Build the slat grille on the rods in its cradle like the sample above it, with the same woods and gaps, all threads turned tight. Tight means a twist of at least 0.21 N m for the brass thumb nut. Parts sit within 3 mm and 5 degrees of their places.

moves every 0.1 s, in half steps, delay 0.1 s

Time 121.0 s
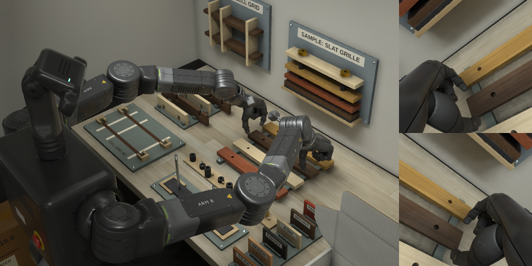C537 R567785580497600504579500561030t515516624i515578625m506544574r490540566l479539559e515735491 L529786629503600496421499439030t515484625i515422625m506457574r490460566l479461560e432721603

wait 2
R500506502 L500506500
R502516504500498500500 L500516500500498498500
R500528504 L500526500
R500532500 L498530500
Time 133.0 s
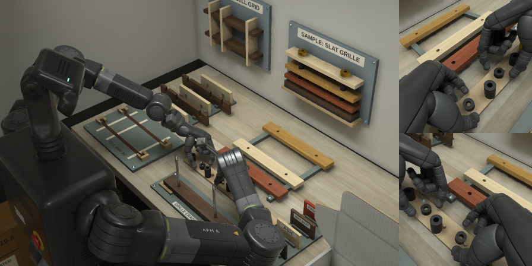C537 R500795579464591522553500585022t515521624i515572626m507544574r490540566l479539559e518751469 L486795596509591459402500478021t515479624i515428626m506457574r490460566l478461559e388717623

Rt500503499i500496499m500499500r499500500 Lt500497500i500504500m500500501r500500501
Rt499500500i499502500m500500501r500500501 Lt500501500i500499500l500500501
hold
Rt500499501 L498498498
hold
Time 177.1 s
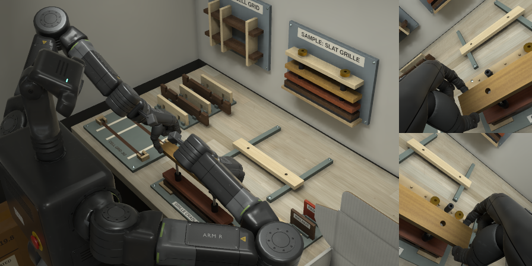C537 R501761528497600504579500562022t515521624i515571625m507545562r490543556l478542551e525729446 L462761577503600496421500438022t516479624i516429625m506455563r490458556l478458551e388683616

R498514498 L500512500e508502499
R500512498 L498510500
L498506500
hold
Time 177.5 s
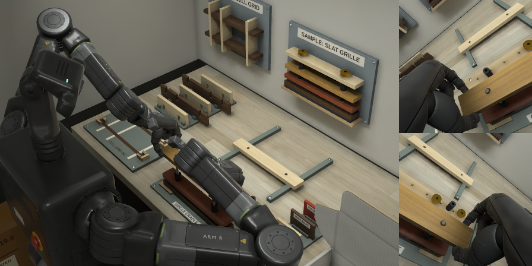C537 R501764528497600504578500562022t515521624i515571625m507545562r490543556l478542551e525730445 L462764578503600496421500438022t516479624i516429625m506455563r490458556l478458551e389684616

hold
hold
R498504498 L498504500
R500510498 L500510500
R500520498e498504494 L498520500
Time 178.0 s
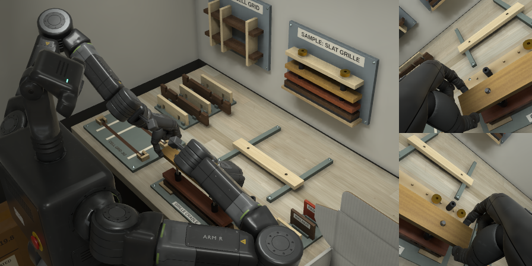C537 R501765528497600504579500562022t515521624i515571625m507545562r490543556l478542551e525731445 L462765578504600496421500438022t516479624i516429625m506455563r490458556l478458551e390684616

R500528498 L498528500
R498540498 L498540498
R498548498 L498546500
R500538500t499514497i502485497 L498538500e511546513
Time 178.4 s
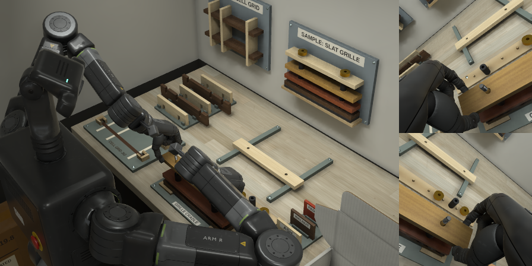C537 R500772528497600504579500562022t515521624i515571625m507545562r490543556l478542551e524735444 L462772577503600496421500439022t516479624i516429625m506455563r490458556l478458551e394690617

R500524500 L498524500e503542512
R498512500 L498512500e502522506
R498508498 L498506500
hold
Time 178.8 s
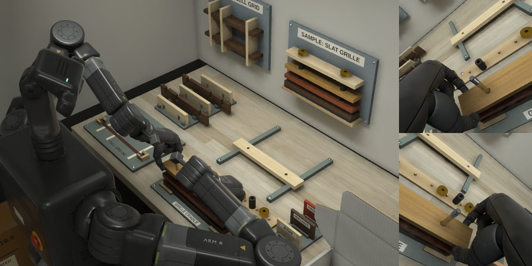C537 R501777529497600504579500562022t515521624i515571626m507545562r490543556l478542551e523736443 L462777578503600496421500438022t516479624i516429625m506455563r490458556l478458551e394696619

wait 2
Rt499507499i501492499 Lt500493499i501507499
Rt500501500i500499500 Lt499500500i500501500
R498496498t500499500i500501500 Lt500501500i500499500
Rt500498500i500501500 Lt500502500i500499500
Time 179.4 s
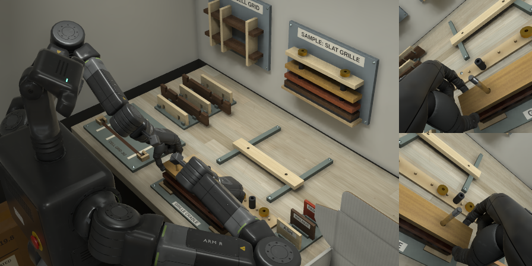C537 R501777528497600504579500562024t515520624i515572626m507545562r490543556l478542551e523736443 L462777578503600496421500438024t516480624i516428626m506455563r490458556l478458551e394696619

Rt500498500i500502500 Lt500502500i500498500
Rt500497500i500502500 Lt500502500i500497500
Rt500494500i500507500m500499504r500499504l501498503 Lt500505500i500494500m500501504r500500503l500501503
R500496500t500496500i500505500m500498507l500499503 L498494498t500504500m500501506r500501504
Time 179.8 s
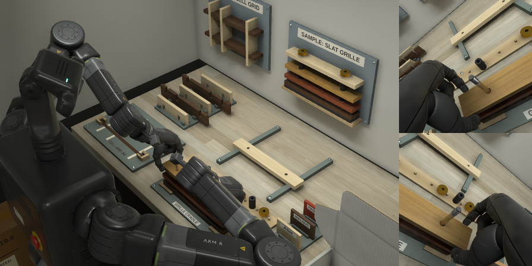C537 R501777528497600504579500562028t515517624i515575626m507545563r490543556l478542551e523736443 L462777578503600496421500438027t516482624i516425626m506455563r490458556l478458551e394696619

R500478500t500498500m500498507r500498507l500499503 L500478498m500500506r500502507l501502506
R504460502502498502500m500500506r500500504l501497504 L504462502498502500500m500500506
R517460515506490506500m500500505r500501503l501498504 L519460511492510495500t499500500m500500505r500500504l500500503
R536472526509482513500r500500502 L537470520486518493500i499500500m500501504r500500502l500500502
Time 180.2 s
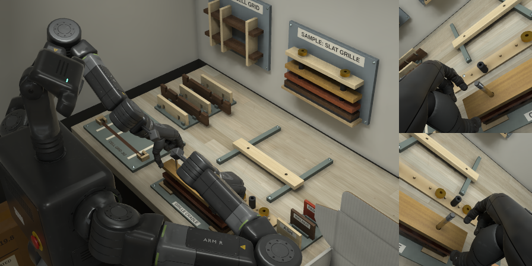C537 R502771530495600505577501564032t515514624i515579626m507543572r490542563l479539557e524734442 L464772578504600494419500441032t515486624i516421626m506456572r490460564l478461557e390693619

R550486535513478517500l501500502 L550486527481524491500r500500502
R554498538515476517500 L554498528479526491500m500500501e471514508
R554512536517474517500r500499501l500500502 L550514527479526491500r500500501l501500501e486520507
R550522535517474519500 L548522525479524489500e498524506
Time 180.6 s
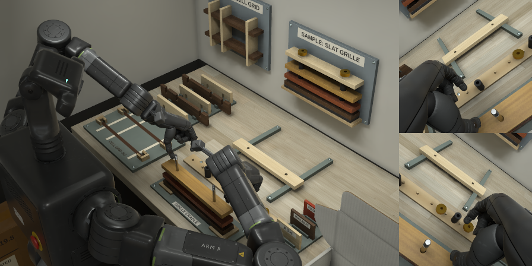C537 R512771538481597513564503577032t515514624i515579626m507543574r490541565l479538559e523734435 L475771583508597478410497456032t515486624i515421626m506457574r490460566l478461559e385696621

R548534533517474519500r500499501 L544534525479524489500e501542510
R544540531515474517500 L540540525479524491500e509544509
R538536527513478515500r500500501e497518508 L537536522483522491500e514544507
R531532522511482513500e499516514 L531530518485518491500e514546505
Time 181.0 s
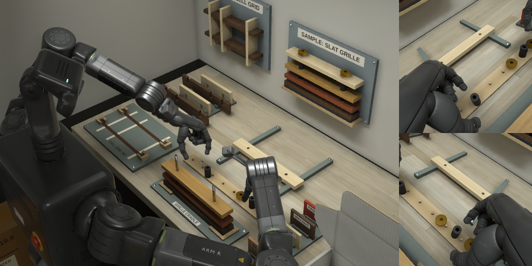C537 R521778544466592517549502587032t515514624i515579626m507543574r490540566l478539560e522738436 L484779588509592463404498472032t515486624i515421626m506456574r490460566l479461559e387704622

R519516513510490507500 L517514509490512493500
L504506502
hold
hold
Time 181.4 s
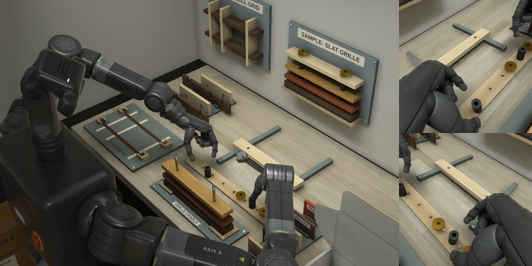C537 R524781546462590519545500589032t515514624i515579626m507543574r490540566l478539560e522739437 L487781589509590458403500478032t515486624i515421626m506456574r490460566l479461559e388708622

hold
hold
hold
L498500498
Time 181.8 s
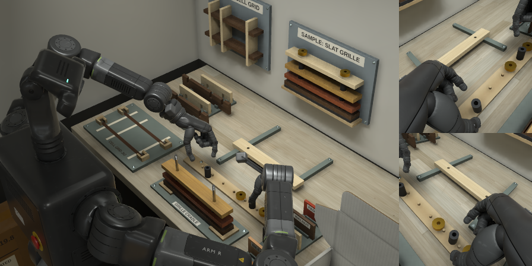C537 R524781546462590519545500589032t515514624i515579626m507543574r490540566l478539560e522739437 L487781589509591459403500477032t515486624i515421626m506456574r490460566l479461559e388708622

hold
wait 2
R493508510t500505500i500494500 L507508492t500495500i500505500
R489520519 L513522485
R487536521t500505500i500494500 L513536485t500495500i500506500
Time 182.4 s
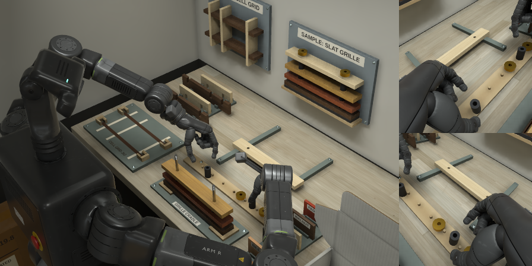C537 R523782548462590519545500589028t515516624i515576626m507543574r490540566l478539560e522739437 L488782588509591459403500478029t515483624i515424626m506456574r490460566l479461559e389708622

R491542513t500504500i500496500 L509540491t500496500i500505500
R494538506t500504500 L504536494t500496500
R498528500i500495499 L500528498i500504499
R498514498i500499500 L498514498t501493499i501509498m500500498r500500498l500500499
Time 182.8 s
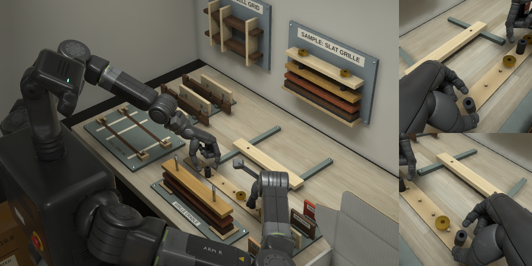C537 R522791550462590519545500589020t515522624i515570626m507543574r490540566l478539560e521744441 L490791586509590458403499478020t515478624i515430625m506456574r490460566l479461559e394713622

Lt500499500i500499500m500500501r500500501l500500501
R498498500i500502500 L498498498i500497501m500500501r500500501l500500501
Lr500500501
Rt500503500i500495500 Lt500498500i500502500
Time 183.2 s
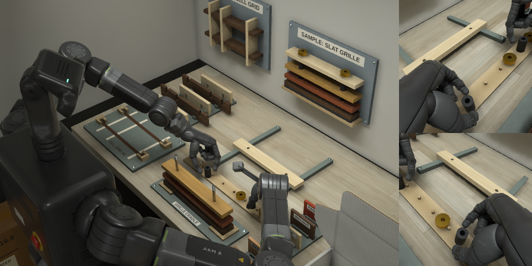C537 R522792550462590519545500589020t515522624i515571626m507543574r490540566l478539560e521744441 L490792586509591459403500478019t515477624i515429626m507457574r490460566l479461560e394714622

Rt500505500 Lt500495500i500506500
Rt500505500i500494500
Rt500505500i500493500 Lt500496500i500505500
Rt500504500i501493500 Lt500496500i500506500
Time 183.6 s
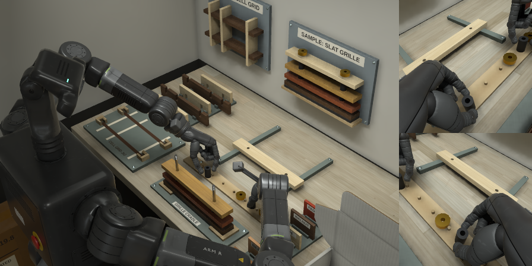C537 R522792550462590519545500589012t515527624i515565626m507543574r490540566l478539560e521744441 L490792586509591459403500478012t515472624i515435626m507457574r490460566l479461560e394714622

Rt500504500i501493500 Lt500496500i501506500
Rt499502500i500497500 Lt500496500i501506500
Rt500505499i500494498r500500499l501500499 Lt500498499i500504499
Rt501511497i502489496m500500497r500500497l501501498 Lt500493498i501508497m500500498r500500498l500500498
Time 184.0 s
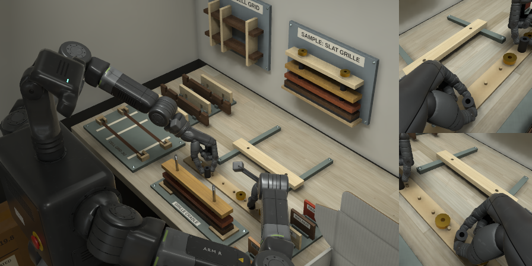C537 R522791550462590519545500589007t515529625i515560626m507543574r490540566l479539560e521744441 L490792586509591459403500478007t515470625i516439626m507457574r490460566l479461560e394714622

Rt502515495i503485494l501500497 Lt501487496i502513495m500500497r500500497
R498494500m500500497r500500497l501500497 L498494500t501485495i502513495m500500497r500500497l501500497
R498474500t502516496i502485495m500500497r500500497l501500497 L498476500t501485495i502513495m500500497r500500497
R498452498t502516496m500500497r500500497 L498454498m500500497r500500497l501499497e494474500
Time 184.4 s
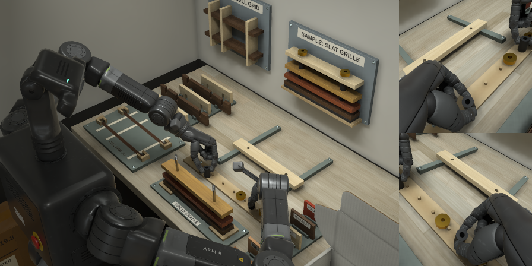C537 R522790550462590519545500589006t515530624i516559626m507543570r490540562l479539556e521744441 L490790586509591458403499477005t515469624i516441625m507456571r490460563l479461557e393713622

R492436493m500500497r500500497l500500498 L492438495m500500497r500500497e482462501
R483430485 L482432493t502486496m500500497r500500497l500500498
R470420472t502515495m500500497r500501497l500500498 L465420488m500500497r500500497l500500498
R454418461 L447418483
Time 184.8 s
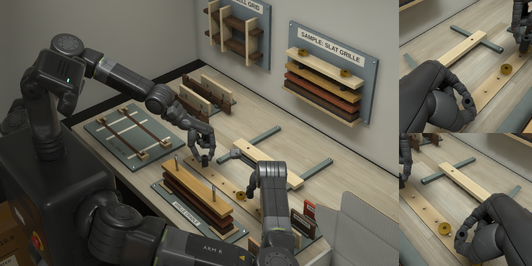C537 R519776547462591519545500589005t515531624i516559626m507544567r490540559l479539554e522738437 L486776585509591459403500477005t515469624i516441625m507456567r490460559l479460554e387706622

R445414454m500500497r500501498l500501498e501458460 L437414478m500500497r500499498l500499498
R443416452 L435414476e426468497
R447424454 L440422474e434472494
R448434461m500501499r500501499l500501499 L446434472m500499498r499499499l500499499e444480492
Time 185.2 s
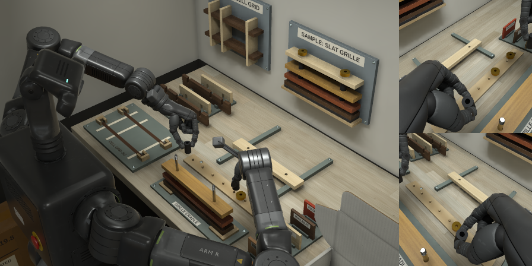C537 R509761539463591520546499589005t515531624i516559626m507544564r490541557l479540552e522732431 L475761581510591459403500477006t515469624i516441625m507456564r490459557l479459552e376701622

R450460471 L458460467e464488494
R455482483 L472484466
R472498492m500501499r499501499l500501500 L485498477r500499499
hold
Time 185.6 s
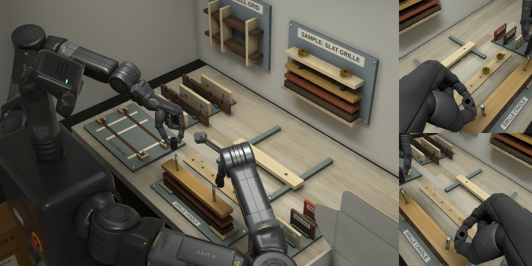C537 R499754534462591520546500589006t515531624i516559626m507545563r490542556l478541551e521728426 L467754575509591459403500477006t515469624i516441625m507455563r490459557l478458551e367698621

R500500500
hold
R498498500 L500498498
R492498503 L503498490
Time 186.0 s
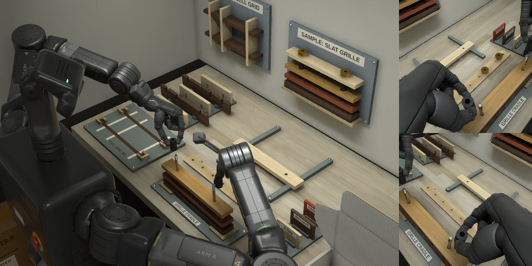C537 R499754534462590519545500589006t515531624i516559626m507545562r490543556l478542551e521728426 L467754575509591459403500477006t515469624i516441625m507455563r490458556l478458551e367698621

R485500509 L505500482502500500500
R483502511 L505502478
R485502509502500498500 L505502480
R490502505 L503502486
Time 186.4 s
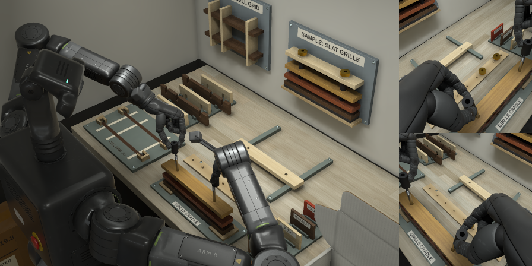C537 R496755536463591520545499589006t515531624i516559626m507545562r490543556l478542551e522728429 L468755571509591459403500478006t515469624i516441625m507455563r490458556l478458551e371696621

R494502504 L501502492
R496504502 L500504498
R498506500 L500506498
R498508498 L498508500
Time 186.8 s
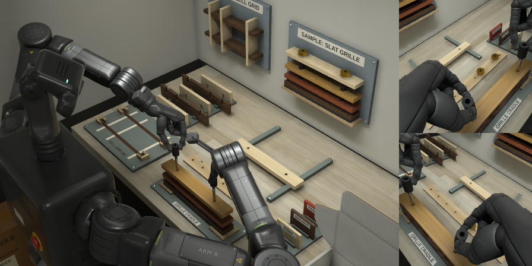C537 R495756536463591520545499589006t515531624i516559626m507545562r490543556l478542551e522729430 L469756570509591459403500477006t515469624i516441625m507455563r490458556l478458551e372697621

R500512498 L498512500
R500514498t503514496r500501500 L498514500
R500514500 L498514498
R500512500 L500512498
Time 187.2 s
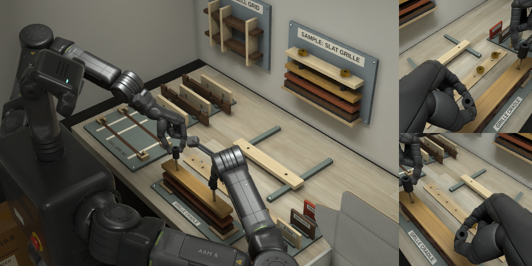C537 R495759536463591520545499589006t516531624i516559626m507545562r490543556l478542551e522730429 L469759570509591459403500478006t515469624i516441625m507455563r490458556l478458551e372698621

R498512500 L500512500
hold
hold
hold
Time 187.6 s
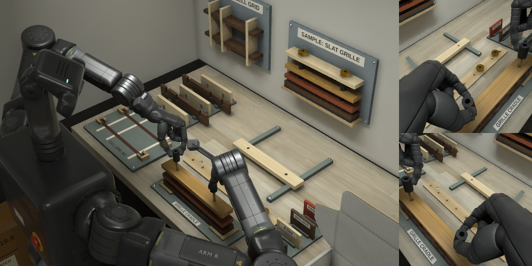C537 R495761536463591520545499589006t516531624i516559626m507545562r490543556l478542551e522731429 L469761570509591459403500478006t515469624i516441625m507455563r490458556l478458551e373699622

L498498498
hold
R500502498 L498502500
R500510498 L498508500
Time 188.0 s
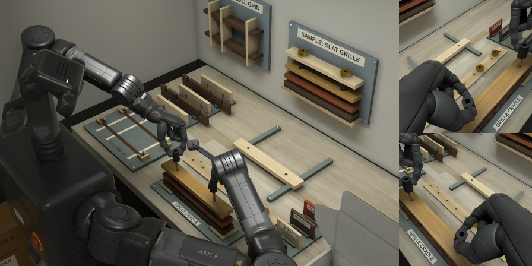C537 R495760536463591520545499589006t516531624i516559626m507545562r490543556l478542551e522731429 L469761570509591459403500477006t515469624i516441625m507455563r490458556l478458551e373699622

R498520500 L500520500
R498532500 L500532498e514508501
R498536500 L500536498e512510503
R500530498 L498530500
